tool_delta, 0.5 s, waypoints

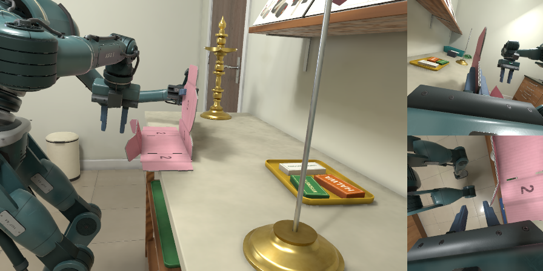R -227 204 815, -16 96 23, 98 12 18, 36. L -50 135 1076, 19 -17 -97, -98 -10 -18, 2. Base. Camera 1096, 1 25 97, 100 -6 0

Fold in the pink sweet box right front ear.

R479528564475501494500 L486499501500497497498 B500500500
